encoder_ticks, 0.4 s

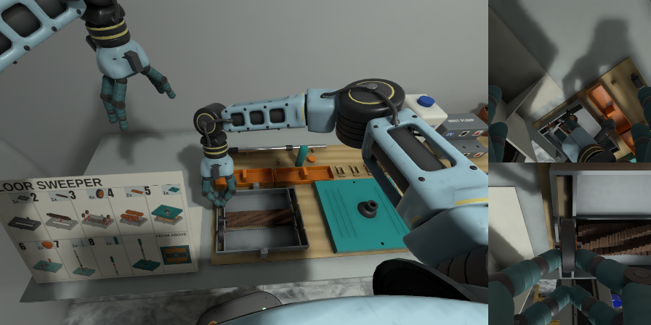R joints 87 18 -105 81 -65 82 -21, 404 -26 116, -43 8 -90, -19 -98 0, 6, tips 19 -12 130, 19 10 131, -19 5 130, -19 -5 130. L joints 105 18 -87 63 -81 103 -4, 558 100 340, 0 0 -100, 64 -76 0, 112, tips 19 66 131, 19 -66 131, -19 -66 131, -19 66 131. Torso joints 731. Base. Camera 127 -18 624, 59 -16 -79, -26 -97 0
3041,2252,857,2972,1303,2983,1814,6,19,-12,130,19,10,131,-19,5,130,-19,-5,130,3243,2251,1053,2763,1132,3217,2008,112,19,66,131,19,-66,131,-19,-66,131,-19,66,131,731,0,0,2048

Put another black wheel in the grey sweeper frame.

3026,2237,853,2954,1298,2971,1815,0,19,3,124,19,-12,119,-19,-13,119,-19,13,119,3241,2250,1059,2761,1129,3221,2007,112,19,66,131,19,-66,131,-19,-66,131,-19,66,131,730,0,0,2048
